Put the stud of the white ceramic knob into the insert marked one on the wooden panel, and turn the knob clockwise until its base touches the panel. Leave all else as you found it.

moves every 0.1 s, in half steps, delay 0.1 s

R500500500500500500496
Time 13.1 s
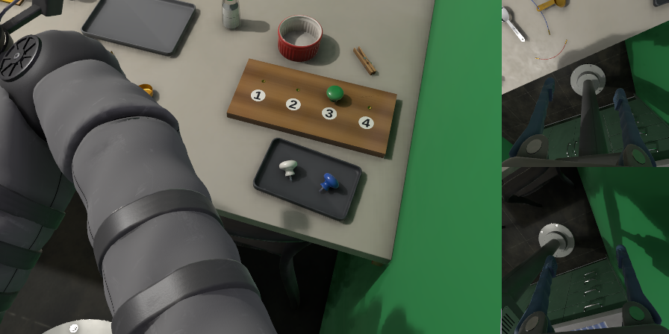C563 R500624237500600500585500448124e460578307 L427634333500600500563500423124e353577371

R504504512500498500500 L491500505
R509510531500494500487 L478500514
R518518562499486498500 L457500526
R528524590499480498481 L437500539
R532530612498476497500 L420500550
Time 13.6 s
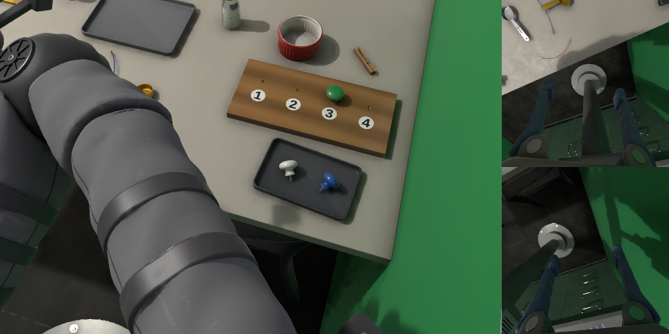C563 R503627245501600499589499454103e454583310 L421634336500600500563500423124e346577374

R535536622498474497491 L408500557
R536538627498474497500 L406500558e392506521
R537538628499474498490e457582513 L409500556e396508516
R538538630500474497500e475600504 L425500546
R540538629500472497491e488606497 L442500536
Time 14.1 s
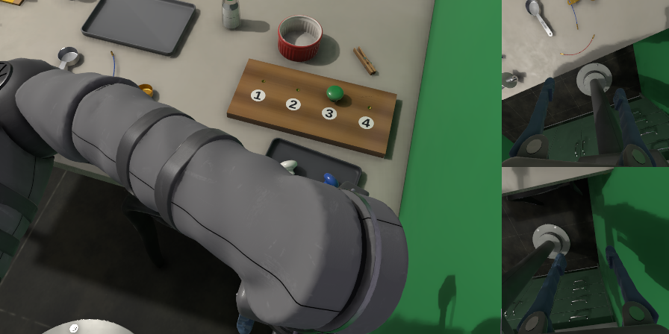C563 R510634272502600497596497471084e443599315 L402634348501600500563499423124e324579378

R540538629500472497500e492592493 L462500522
R540538629500472497491
R537538628500472497500
R536538630499474498495
R528536630495474497500
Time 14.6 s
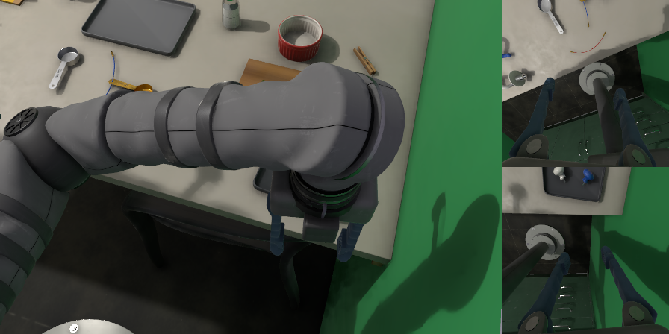C563 R518642300504600496600496491062e442615313 L397634351500600500563500423124e318579378

R520534632489476499500
R504532632480476498500e505524493
R490530630473478498500e502504499
R478530627468480498500e506492501
R470528620463482498496e518480501
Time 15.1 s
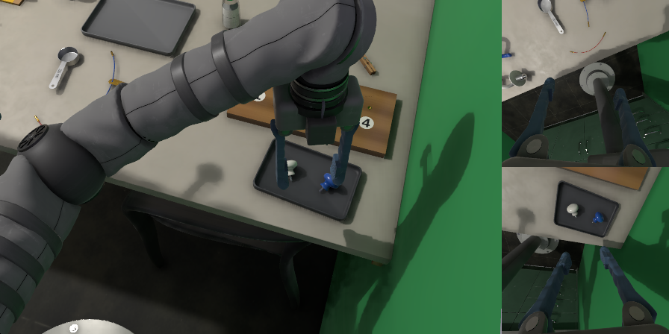C563 R519649328506598480599496509062e443618312 L397634351500600500563500423124e318578378

R469540600460484498500e533478497
R477554574460484498494e545476493
R485562542466486499500e547484489
R495558519473490498500
R499540506484494500500
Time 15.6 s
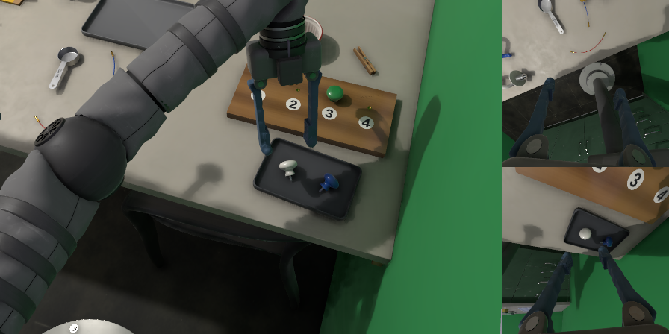C563 R513660343510588454598500521056e452614310 L397634351500600500563500423124e318578378

R503522500
R503508500500498500500
hold
hold
hold
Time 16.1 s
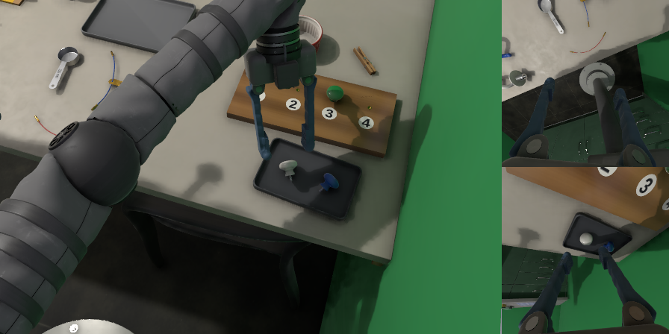C563 R514663343511587452598500522056e454614310 L397634351500600500563500423124e318579378

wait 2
R504518499500500500494
R509536498500502500491
R511552494
R511556494
R506552495
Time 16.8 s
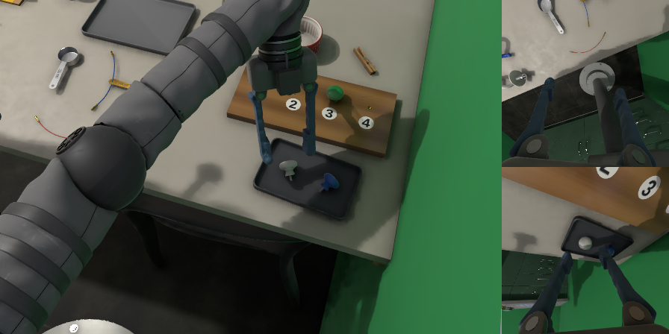C563 R515669342510587451598500521053e457617308 L397634351500600500563500423124e318579378

R502544496500500500500
R502526499
hold
hold
R500500500500500500460
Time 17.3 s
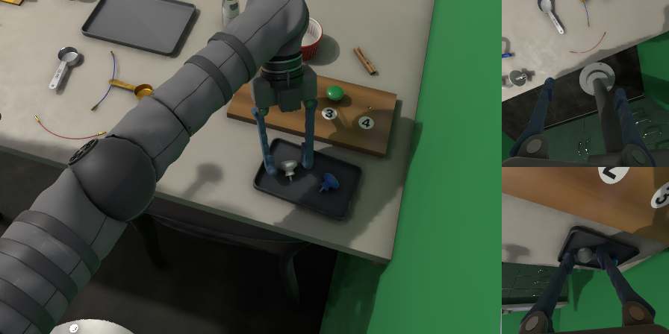C563 R515676342510587451598500521047e458619307 L397634351500600500563500423124e318579378

R500500500500500500460
R500500500500500500460
R500500500500500500460
R500500500500500500469
hold
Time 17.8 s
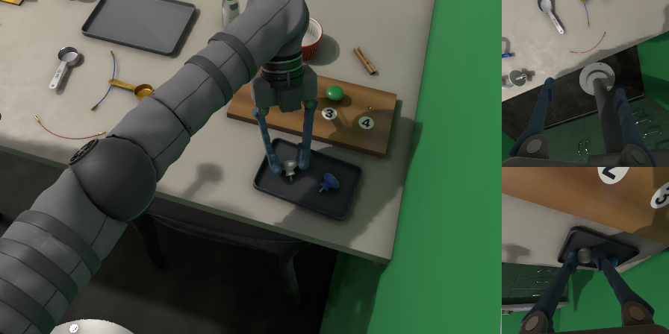C563 R515676342510587451598500521030e458619307 L397634351500600500563500423124e318579378

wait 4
Re502510496
R500496500e503512495
R500480500502500499500e494510499
R501458502504498499500e478506507
R501432507516492498500
R499418511526488495500
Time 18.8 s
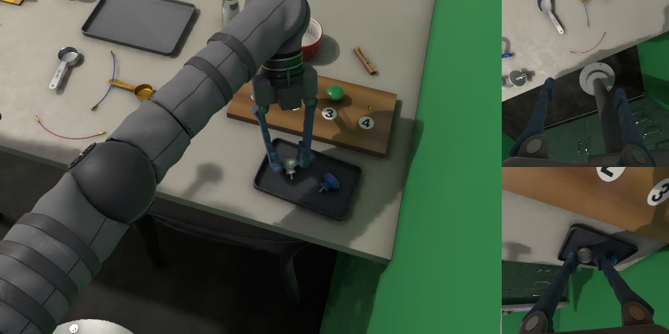C563 R516672342511588453598499522030e455621308 L397634351500600500563500423124e318579378

R494428522534484491500
R489448534537482489500e435534508
R488472550539480488500e452544497
R486486560540480489500
R483496566543480489500e473554485
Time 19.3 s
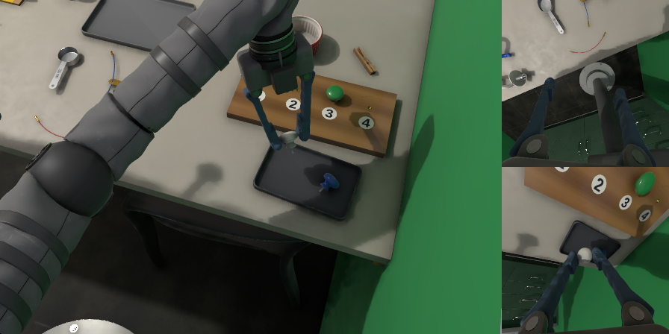C563 R514660349522595480594486532030e441628309 L397634351500600500563500423124e318579378

R483498569543480489500e489562476
R483500572542480492500e510568467
R482500575543478497500e529562462
R482500578542476505500e540548464
R484500576541476514500e545530470
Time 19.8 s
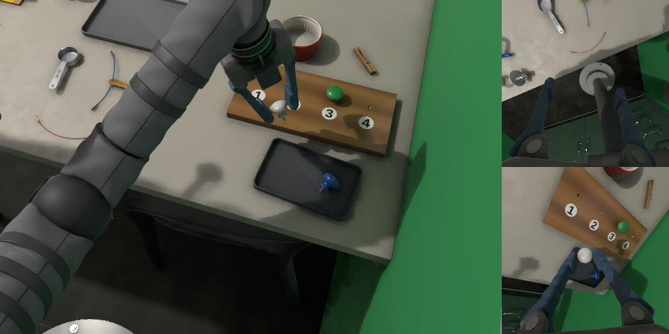C563 R510659364528595513587469539030e443641303 L397634351500600500563500423124e318579378

R486500572536476523500e542504485
R489500570531476529500
R492498565524476534500
R494500561520478538500
R495500555518478539500
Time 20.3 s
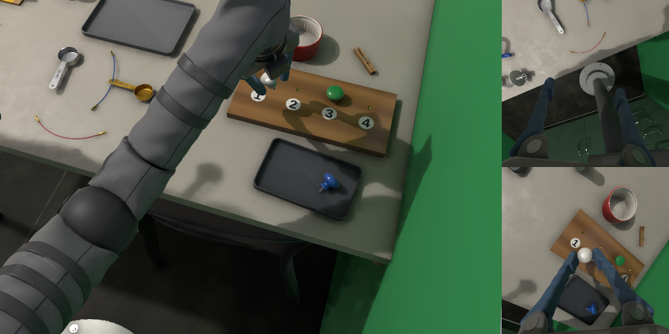C563 R507660379505593537584476548030e452636303 L397634351500600500563500423124e318579378

R494506551516480540500
R495516542515480539500
R494526535514482534500
R494536522512486529500
R496540511510490520500
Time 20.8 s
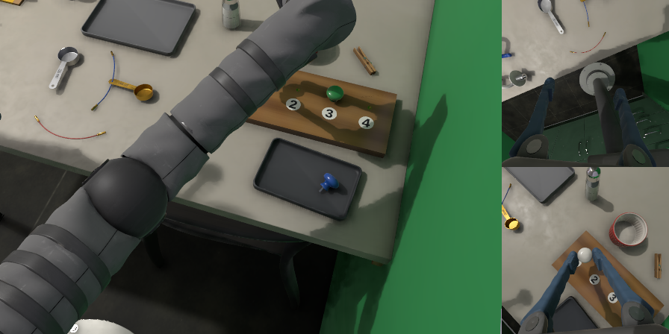C563 R506663389474586544581494559030e464622303 L397634351500600500563500423124e318578378

R498530504507494512500
R498518501
hold
hold
hold
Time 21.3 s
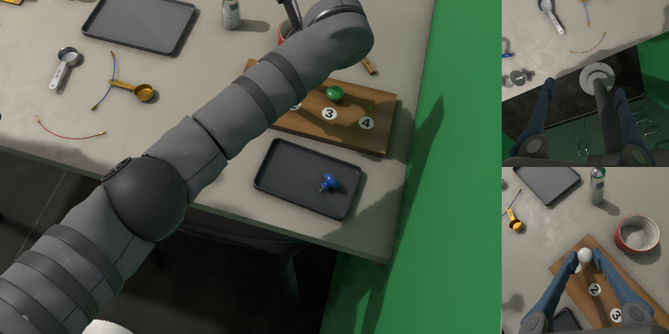C563 R506668390466582547579497562030e467621302 L397634351500600500563500423124e318579378

hold
Re508502494
Re514508489
Re519512485
Re521514481
Re521514481
Re521514481
Re521514481
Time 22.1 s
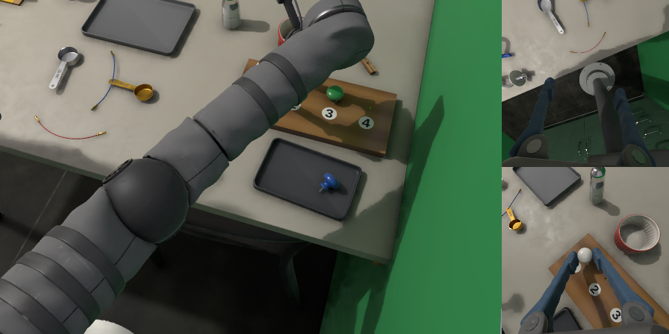C563 R506668390466582547579497562030e468621301 L397634351500600500563500423124e318579378

Re521514481
Re521514481
Re521514481
Re521514481
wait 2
R500506500498500501500
R498514501
R500516500498498501500
R500514500
R500512500
R501510502
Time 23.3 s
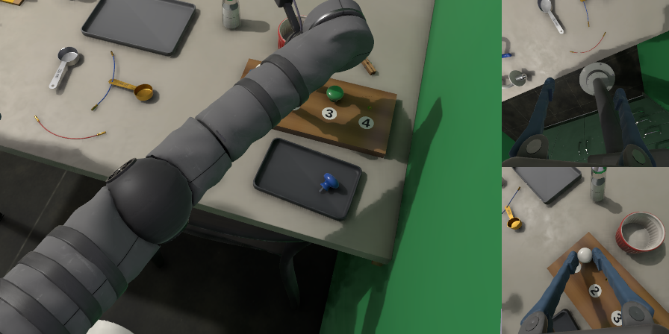C563 R505670390465582545578499562030e469620301 L397634351500600500563500423124e318579378

R500510500
R500508500
hold
hold
hold
R500506500500516500500
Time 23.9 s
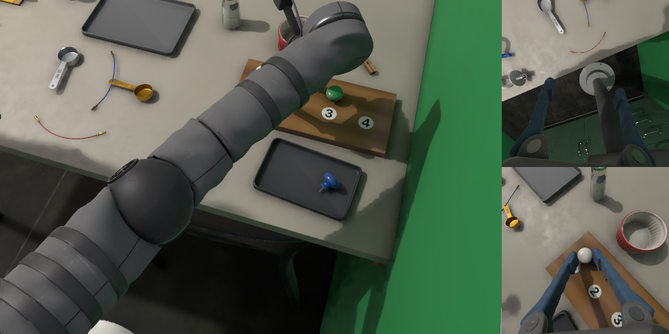C563 R505671390465582546578499562030e470620301 L397634351500600500563500423124e318579378

R500506500500532500500
R497506500500544500500
R497506500500548500500
R497506500500548500500
R497506500498548501500
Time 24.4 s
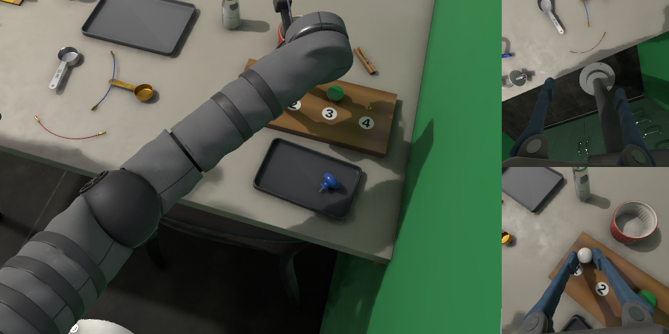C563 R506671390479582554593499538030e455633303 L397634351500600500563500423124e318579378

R497506500498548501500
R497506500498548501500e437536501
R497506500498548501500e450544491
R497506500498548501500e462548484
R497506500498548501500e470546481
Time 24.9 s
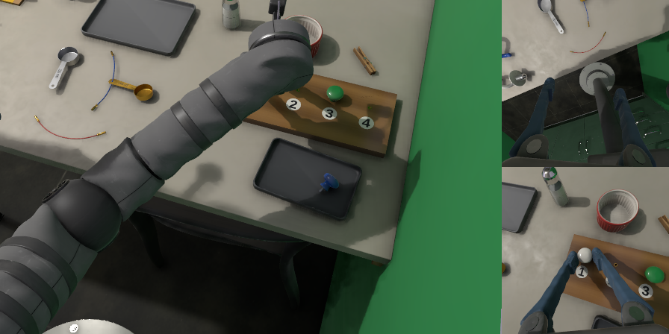C563 R505671390500582558600499503030e442641303 L397634351500600500563500423124e318579378

R497506500500548500500e474544480
R497506500500548500500e481540479
R497506500500548500500e488536479
R497506500500548500500e494532479
R497506500500548500500e501528482
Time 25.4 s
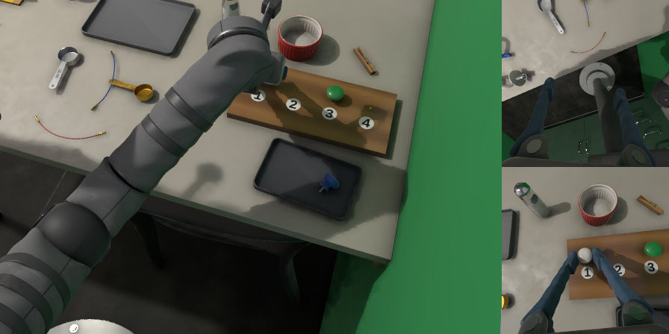C563 R505671390520582554595498467030e438649299 L397634351500600500563500423124e318579378

R497506500501548502500e506522482
R497506500501548502500e512516486
R497506500501548502500e503506495
R496506501500546503500e503498500
R496506501500546503500e505492506
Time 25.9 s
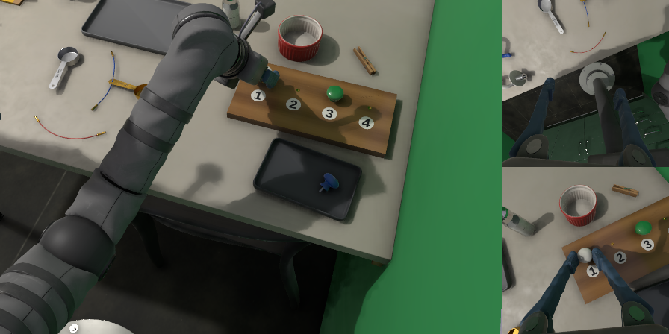C563 R505671390538582544577499436030e439652297 L397634351500600500563500423124e318579378

R497506500500544500500e502488509
R497506500500532500500e499490508
hold
hold
hold
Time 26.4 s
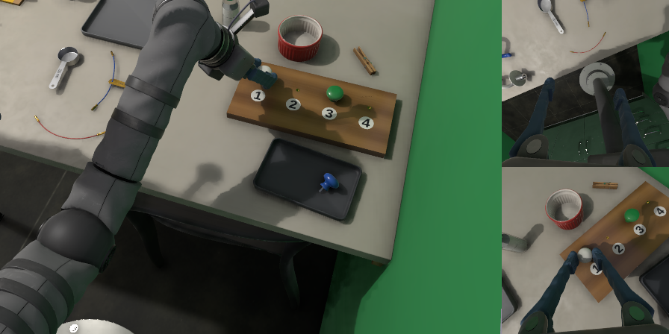C563 R505671390546582535562498422030e439650298 L397634351500600500563500423124e318578378

hold
R498504501
R497502500
R489502499
R478502497500498503500
R466502496
R463502496500496503500
R463502496500496500500e487518490
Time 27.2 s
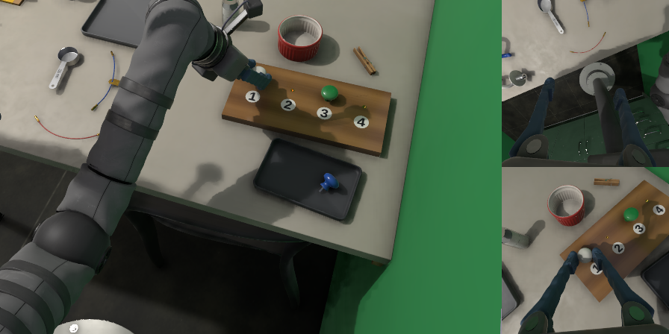C563 R501671389545582536563499423030e436651298 L397634351500600500563500423124e318579378

R465502494500496500500e495520487
R465500494500496500500e500520484
R465500494501494502500e499518486
R463502496e496516488
R465502494501496502500
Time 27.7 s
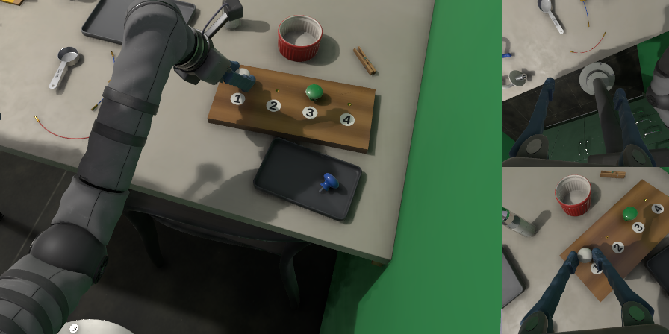C563 R493671388544582537566499425030e435656295 L397634351500600500563500423124e318579378

R465500494500496500500
R465500494e497514490
R466500496500496503500e506512488
R472502497500496503500e511512489
R480502498e507508492
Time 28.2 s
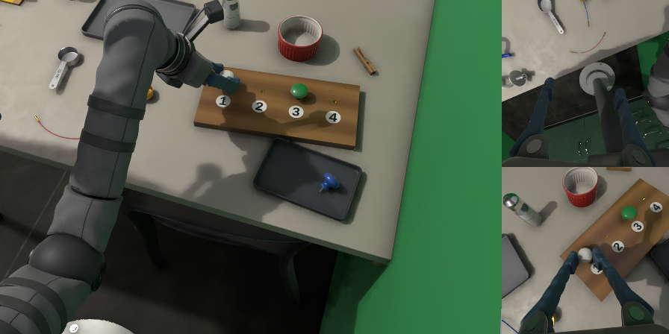C563 R486671387543582538568499427030e435658292 L397634351500600500563500423124e318579378

hold
hold
hold
R500502500500500500517
hold
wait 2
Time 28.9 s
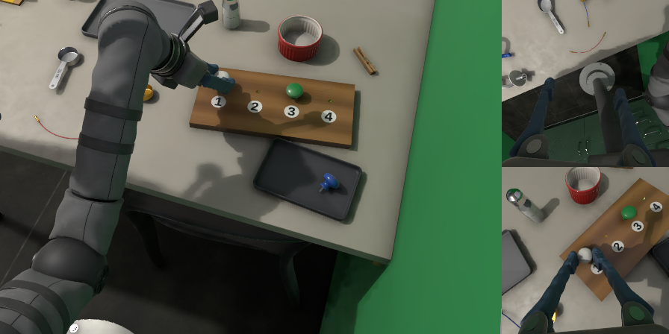C563 R485672386542582539569499427032e435659292 L397634351500600500563500423124e318579378

hold
R500498500
R500498500497500505500
R501500502490500513500
R501500502480500520500
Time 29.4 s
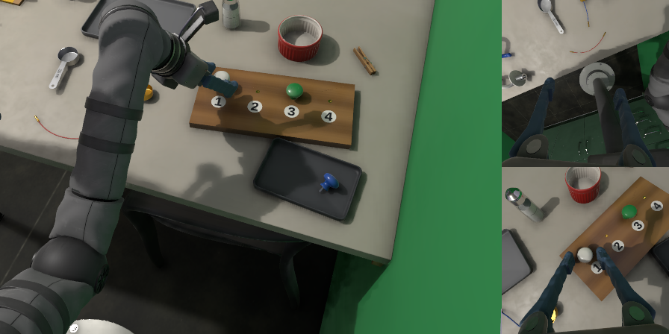C563 R485672387540584537569499427047e436657293 L397634351500600500563500423124e318579378

R501502502474500528500
R501500502472500532500
R501498502469500535500
R500498500469498535500
R502496499469500535500
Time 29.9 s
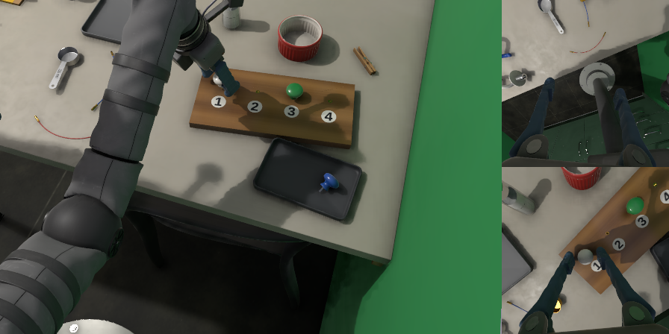C563 R485672387520596517569499427047e445640303 L397634351500600500563500423124e318578378

R502496499470500533500
R502496499475500530500
R497496500482476522500
R496498498489434511500
R497500500495394504500
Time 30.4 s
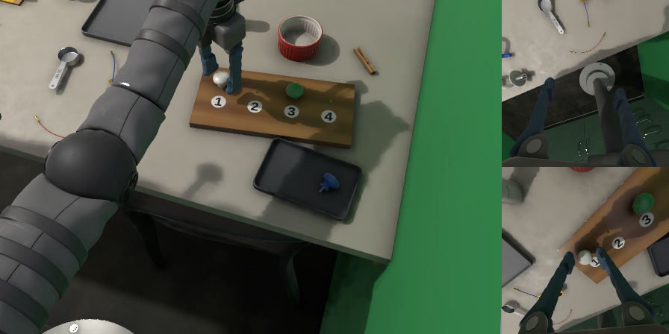C563 R485671387500600500578500437047e453616310 L397634351500600500563500423124e318578378

R500502500498374501500
R501502502500366500500e512496496
R501500502500366500500
R500500500500366500500
R500500500500366500500
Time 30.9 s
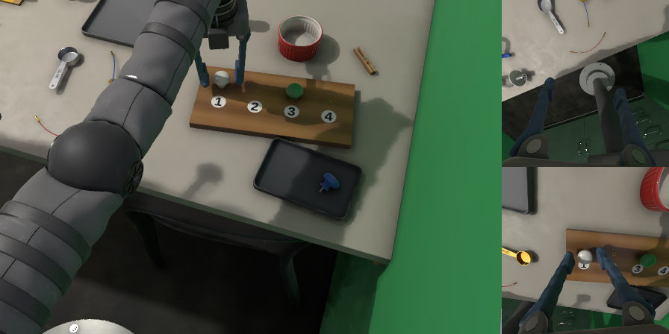C563 R485671387500600500596500528047e455614309 L397634351500600500563500423124e318579378

R500500500500364500500
R500502500500364500500
R500500500500364500500
R500500500500366500500
R500500500500366500500
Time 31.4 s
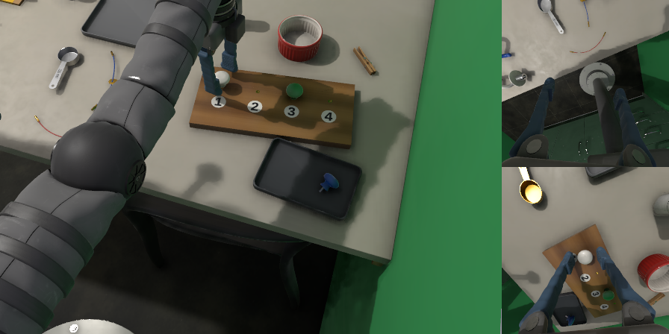C563 R485671387500600500528500596047e456614309 L397634351500600500563500423124e318579378

R500500500500366500500
R500500500500366500500
R500500500500364500500
R500500500500364500500
R500500500500364500500
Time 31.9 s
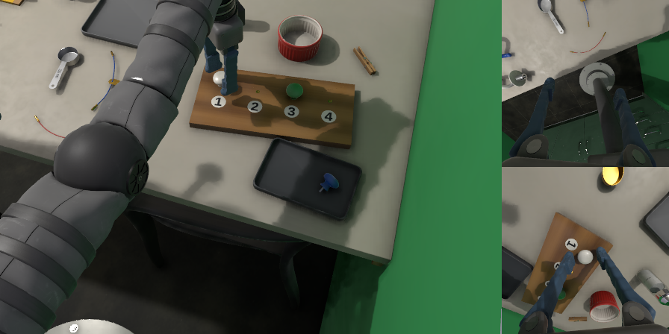C563 R485671387500600500434500575047e457614309 L397634351500600500563500423124e318579378

R500500500500366500500
R500500500500366500500
R500500500500366500500e498500501
R500500500500366500500e498500501
R500500500500366500500e498500501
